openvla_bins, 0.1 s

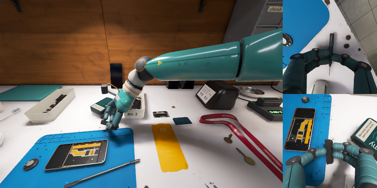R -122 105 376, -58 76 28, -23 -49 84, 12, tips 0 -16 130, 12 13 131, -12 13 131. L -376 210 222, 1 87 49, -64 38 -67, 2, tips 0 11 130, 12 -8 131, -12 -8 131. Base. Head -1 29. Camera 1047, 0 -88 -48

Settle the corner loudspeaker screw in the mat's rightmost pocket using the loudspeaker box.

128 128 128 128 128 128 0 128 128 128 128 128 128 128 128 128 128 128 128 128 128 128 0 128 128 128 128 128 128 128 128 128 128 128 128 128 128
